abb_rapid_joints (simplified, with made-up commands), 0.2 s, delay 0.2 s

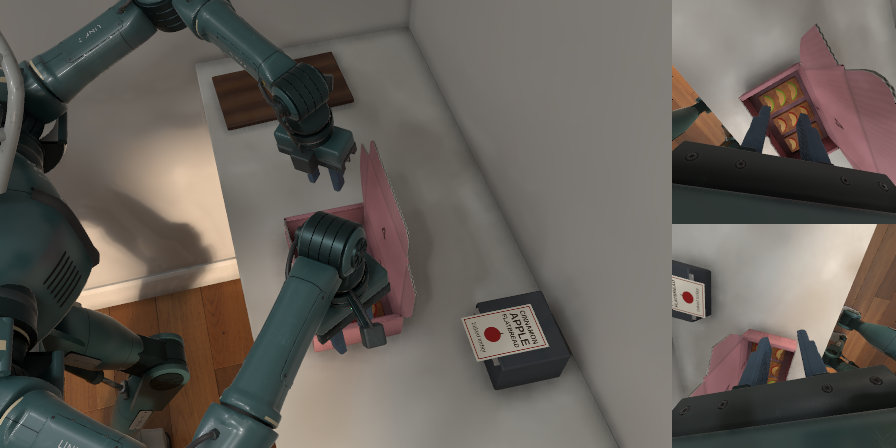R joints 107 43 -89 94 -82 99 -66, 496 -207 1072, 11 -2 -99, -88 -46 -9, 34. L joints 113 21 -102 85 -79 88 -68, 520 86 1048, 16 8 -98, 76 -64 8, 34. Torso joints 366. Base. Camera 388 -658 1932, 12 59 -80, 98 -21 -1
T_ROB_R: MoveAbsJ [107.0,42.7,-88.5,94.0,-82.2,98.9,-65.7], v10, fine, tool0;
T_ROB_R: g_MoveTo 33.6;
T_ROB_L: MoveAbsJ [112.6,21.4,-101.7,84.9,-79.3,88.3,-68.1], v10, fine, tool0;
T_ROB_L: g_MoveTo 34.1;
Set_torso [365.6];
Set_base [0.0,0.0,0.0];

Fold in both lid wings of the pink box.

T_ROB_R: MoveAbsJ [107.7,22.1,-88.7,67.5,-79.9,102.3,-53.7], v600, fine, tool0;
T_ROB_L: MoveAbsJ [114.2,20.7,-100.7,68.2,-72.3,96.1,-55.8], v400, fine, tool0;
Set_base [-0.1,0.0,0.0];
